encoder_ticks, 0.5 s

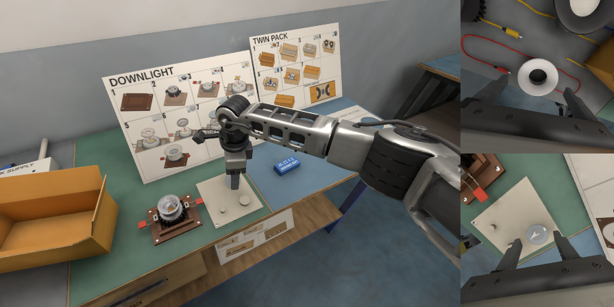R joints 72 0 -88 62 -107 83 -39, 483 38 843, 0 0 -100, 98 20 0, 63. L joints 63 133 -104 108 -80 53 12, 70 589 886, 0 0 -100, 67 -74 0, 110. Torso joints 431. Base. Head 6 46. Camera 120 9 1306, 69 7 -72, 11 -99 0
2864,2053,1046,2753,827,2995,1603,63,2762,3557,870,3271,1135,2650,2179,110,431,0,0,2048,2117,2571

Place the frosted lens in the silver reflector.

2847,2045,1038,2728,820,2973,1591,63,2762,3557,870,3271,1135,2650,2179,110,431,0,0,2048,2116,2571
